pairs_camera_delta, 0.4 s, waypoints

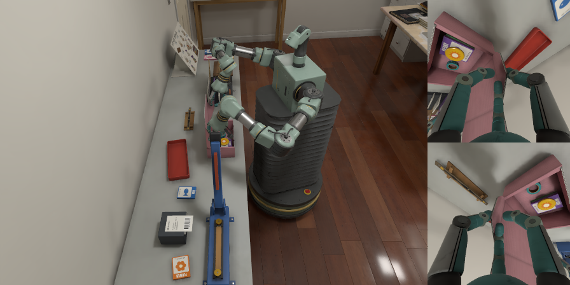R -3 -224 1656, -34 76 55, 32 64 -70, 19, tips 0 -19 147, 15 8 147, -13 9 146. L -10 -33 1458, -33 55 76, -38 66 -65, 19, tips 0 19 147, 15 -8 147, -14 -9 146. Base. Camera 1175, -7 -72 -69

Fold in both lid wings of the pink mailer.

R: position x=+10 y=+12 z=-13 rotation rx=+1.4 ry=+12.4 rz=+12.0 grip=-2 thumb thumb_x=+0 thumb_y=+7 thumb_z=-2 index index_x=+0 index_y=+1 index_z=+0 middle middle_x=-5 middle_y=-2 middle_z=+1 | L: position x=+10 y=-12 z=+11 rotation rx=-1.3 ry=-12.5 rz=-11.9 grip=-2 thumb thumb_x=+0 thumb_y=-7 thumb_z=-2 index index_x=+0 index_y=+0 index_z=+0 middle middle_x=-5 middle_y=+2 middle_z=+1 | base forward=+0 left=+0 turn_left=+0.0
